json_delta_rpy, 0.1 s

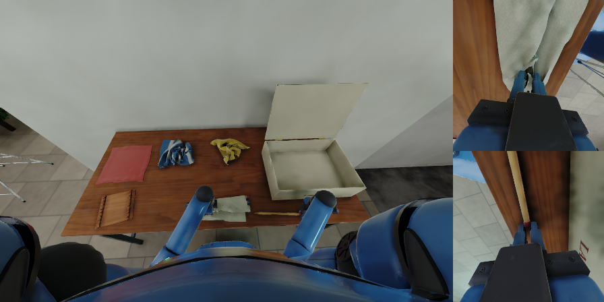R 296 -416 19, 0 0 -100, 100 -7 0, 13. L 336 78 26, 1 0 -100, -100 0 -1, 19. Base. Camera 103 -3 858, 60 -3 -80, -4 -100 0

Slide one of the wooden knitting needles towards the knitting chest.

{"right": {"position": {"x": 0.4, "y": 0.0, "z": -0.4}, "rotation": {"roll": 0.0, "pitch": 0.0, "yaw": 0.2}, "grip": 0.09}}
